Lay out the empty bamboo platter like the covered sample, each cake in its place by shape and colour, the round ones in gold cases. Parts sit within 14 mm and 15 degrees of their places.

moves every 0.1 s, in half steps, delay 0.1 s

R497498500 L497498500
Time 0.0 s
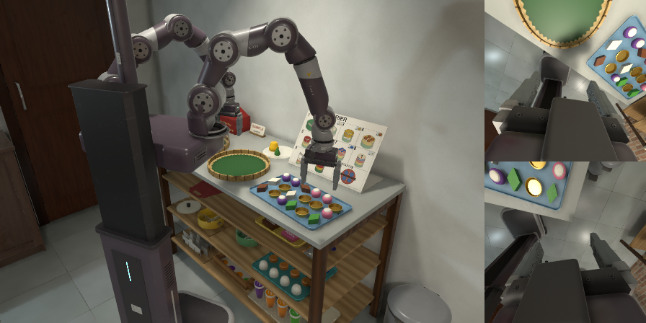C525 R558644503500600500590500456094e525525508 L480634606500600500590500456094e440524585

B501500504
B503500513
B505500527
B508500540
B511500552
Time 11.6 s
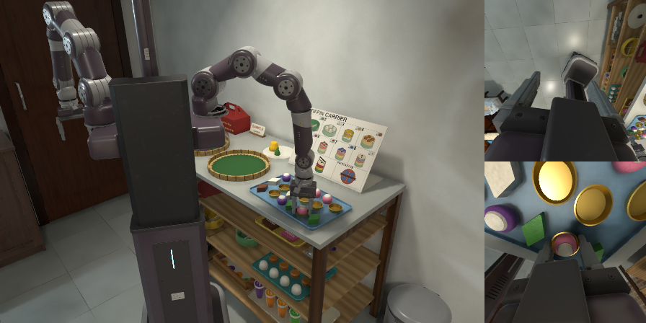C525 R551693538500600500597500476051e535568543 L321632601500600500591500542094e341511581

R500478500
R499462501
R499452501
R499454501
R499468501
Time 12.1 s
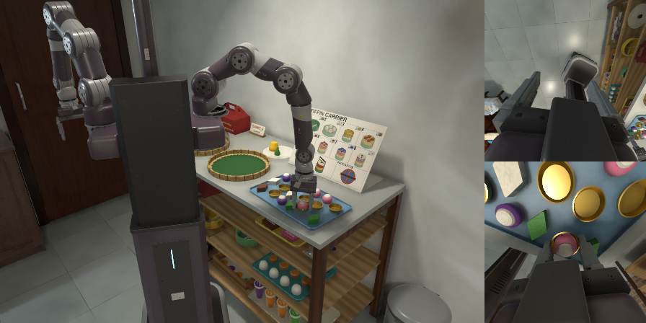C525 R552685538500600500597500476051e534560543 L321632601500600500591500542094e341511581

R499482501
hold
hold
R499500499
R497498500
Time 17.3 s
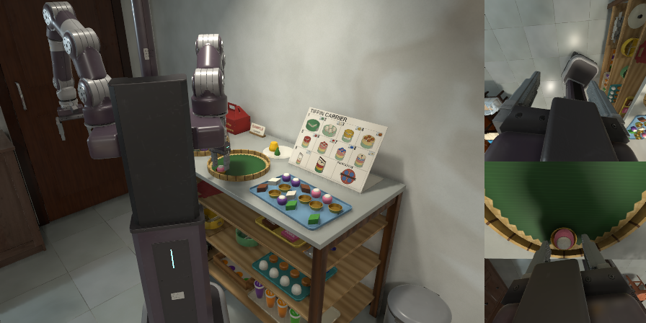C525 R471684629500600500577500437063e471557628 L320632601500600500591500542094e341512580

R572458442500518500500
R585478433500522500500
R591490430500526500500
R589496429499528499479
R589498429499528499500
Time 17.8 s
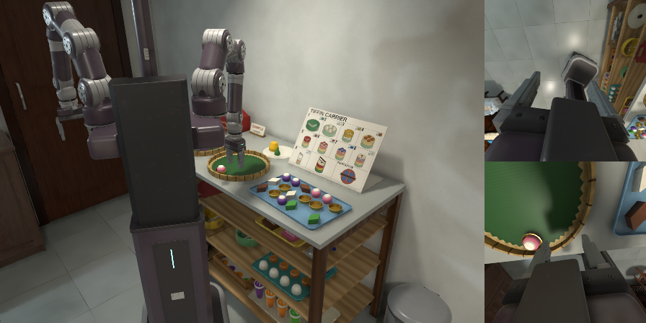C525 R491678613499600500563501423061e495551619 L320632601500600500591500542094e341512581

R589498429499530499500
R589498429499530499500
R588500427500532497500
R589500429500530497500
R589500429497530497500
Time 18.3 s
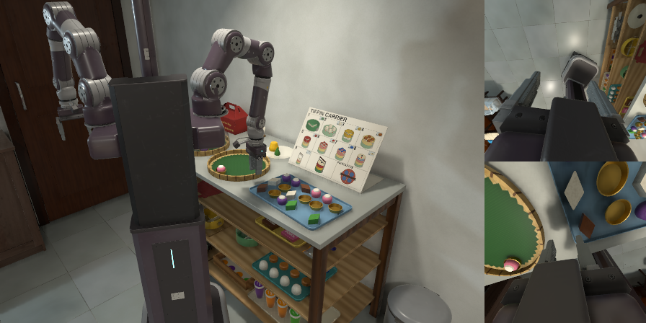C525 R514678595499600501541502409042e519551597 L320632601500600500591500542094e341512581

R588500430497530497500
R588500430499528499500
R588502430499524499500
R585508433499522499500e542510431
R579514438499520499500e542518439
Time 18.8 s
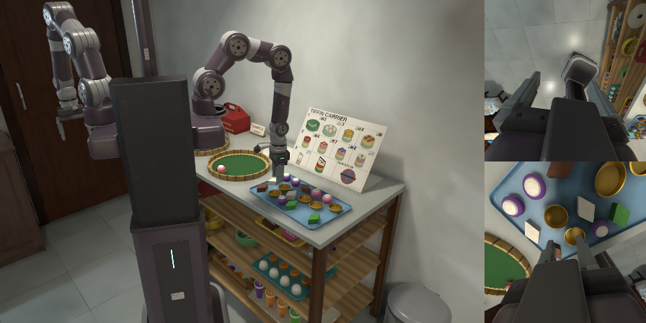C525 R536679577500600500519500402042e531552576 L321632601500600500591500542094e341511581

R561520451500514500500e536524453
R539524469499508499500e525526474
R519520485
R506510495500502497500
R501500499
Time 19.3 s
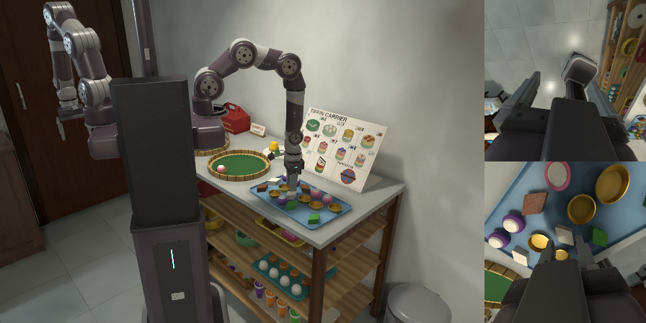C525 R546684570500600500512500401042e537557569 L321631601500600500591500542094e341512581

hold
R500498500500500500500
hold
hold
hold
hold
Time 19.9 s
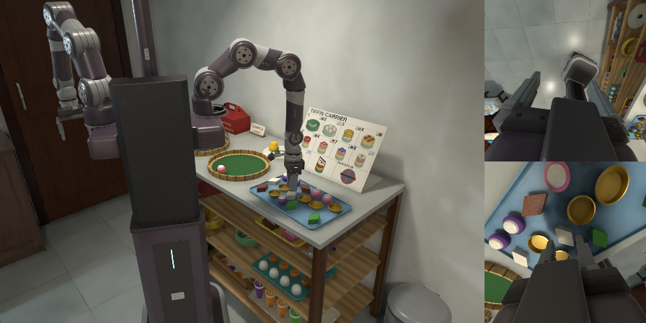C525 R546683570500600500511500401042e537557569 L321632601500600500591500542094e341512581

R497498500
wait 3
R497514500
R497528500
R497538500
R500538500e496540498 Le499500501
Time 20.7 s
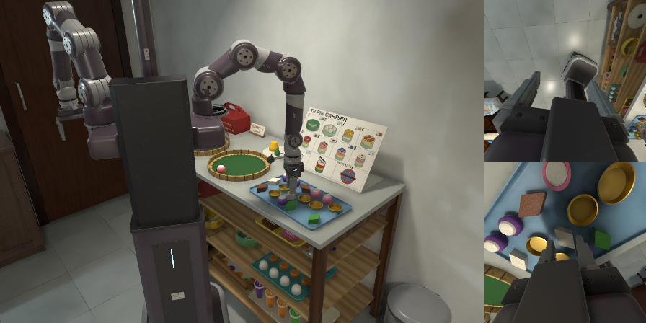C525 R545689570500600500511500401042e538562569 L321632601500600500591500542094e341512581

R499528499
R499514499500500500488
R499506499
R500504500
hold
